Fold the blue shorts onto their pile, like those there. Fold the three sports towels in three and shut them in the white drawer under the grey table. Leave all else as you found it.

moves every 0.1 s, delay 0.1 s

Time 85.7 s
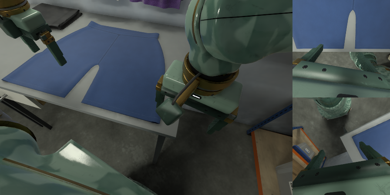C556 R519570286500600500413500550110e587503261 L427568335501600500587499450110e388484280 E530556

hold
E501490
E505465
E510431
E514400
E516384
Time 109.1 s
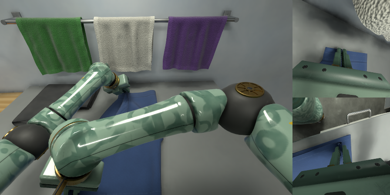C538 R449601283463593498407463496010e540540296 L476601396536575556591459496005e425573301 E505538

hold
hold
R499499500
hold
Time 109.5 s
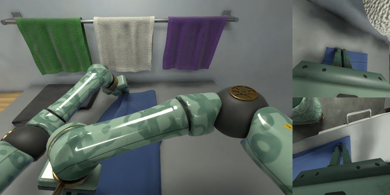C538 R448602283463593499407463496010e539541296 L475602396537574556591458496005e425573300 E505538

hold
L501498499
hold
hold
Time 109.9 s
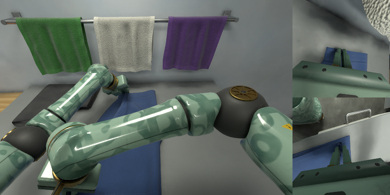C538 R448602283463593498407463496010e539541296 L476601396537574556591458496005e425573300 E505538

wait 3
R500499498500500501530 L499499500500500500535
R499499497 L499498500
R499498496 L499498500
R498498496 L498498499
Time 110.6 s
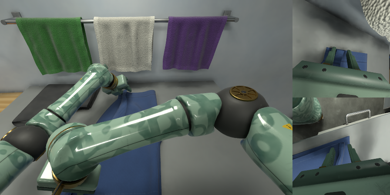C538 R448602282462593498407462496040e540541296 L475601396537574556591458496040e425573300 E505538

R496498497500500501500 L495498499
R493497498500500503500 L493497499
R491497498500500504500 L491497499
R490497499500500504500 L491497499
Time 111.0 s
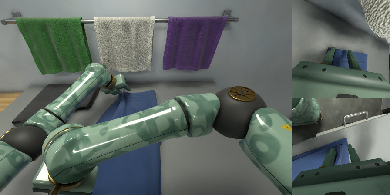C538 R446601281460592498408460496040e539541295 L473600396537574556591458496040e423573300 E505538

R490497499500500504500 L490497498
R491497499500500504500 L491497499
L495498499
hold
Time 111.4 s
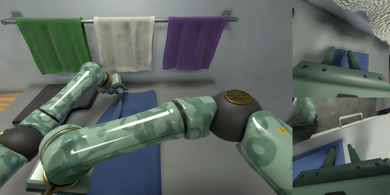C538 R442600281455589498411455496040e538543295 L469599396537574556591458496040e421573300 E505538

R500499499
hold
hold
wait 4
R504496500500498499500 L495500499500500503500
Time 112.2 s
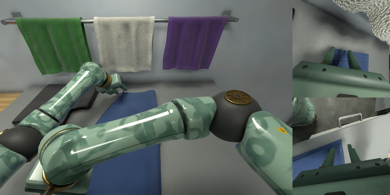C538 R442600281455589498411455496040e538543295 L469599395537574556591458496040e421573300 E505538

R507493500500496498500 L491500499500500506500
R509491500500495498500 L488501499501500508500
R509492499500495498500 L489501499501500509500
R509492500500495498500 L489502499500500509500
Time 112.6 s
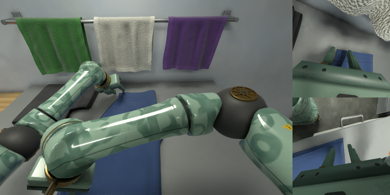C538 R445598281457590496410457491040e539542296 L466600395530577556594466496040e420573300 E505538

R509492501501495497500 L489501499500500508500
R509492500501495497500 L488502499500500508500
R509492499500495497500 L488501499500500508500
R509491500500495498500 L488501499500500508500
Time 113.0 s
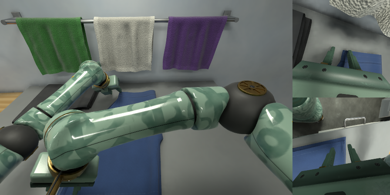C538 R448594281461592494410460484040e541539296 L461601395521580556597477496040e419572300 E505538

R511491501500494498500 L489500499500500508500
R519492502502491496500 L491494496500502507500
R527493504502486495500 L493488492499504505500
R532493505503484495500 L494485490498505504500
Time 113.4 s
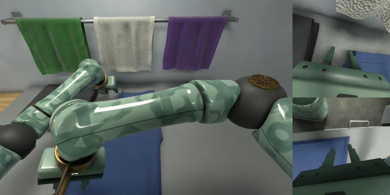C538 R455591282466593491410465474040e545537297 L457600394514582556599488494040e418571300 E505538

R533493505503483495500 L493485490498505504500
R532493505503483494500 L493485491498505504500
R532493505502483494500 L493484491498505504500
R533493505502483494500e519495500 L493484491498505504500
